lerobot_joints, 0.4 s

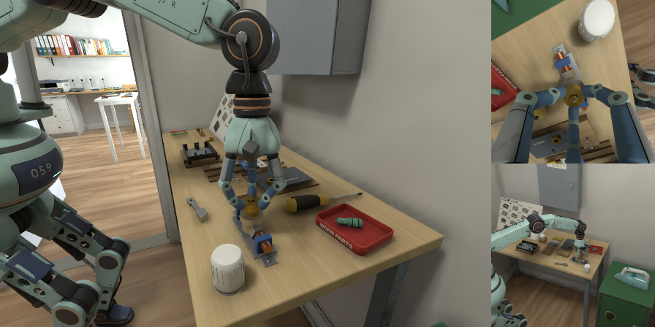R joints 17 62 45 -1 64 -165, 624 -220 78, -2 -6 -100, -85 52 -1, 28, tips 0 -21 146, 19 12 146, -19 12 145. Torso joints 241. Camera 622 -576 296, -2 92 -38, 100 1 -3
{"j1.pos": 17.3, "j2.pos": 61.8, "j3.pos": 45.4, "j4.pos": -0.9, "j5.pos": 63.9, "j6.pos": -165.0, "grip.pos": 20, "thumb_x.pos": 0.0, "thumb_y.pos": -20.8, "thumb_z.pos": 146.0, "index_x.pos": 19.3, "index_y.pos": 11.9, "index_z.pos": 146.2, "middle_x.pos": -18.8, "middle_y.pos": 11.7, "middle_z.pos": 145.5, "t1.pos": 241.4}

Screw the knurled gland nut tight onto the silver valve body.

{"j1.pos": 17.3, "j2.pos": 62.5, "j3.pos": 45.2, "j4.pos": -1.0, "j5.pos": 63.4, "j6.pos": -165.0, "grip.pos": 9, "thumb_x.pos": 1.0, "thumb_y.pos": -7.8, "thumb_z.pos": 140.0, "index_x.pos": -3.6, "index_y.pos": 0.8, "index_z.pos": 133.2, "middle_x.pos": 1.2, "middle_y.pos": 3.7, "middle_z.pos": 135.5, "t1.pos": 241.4}
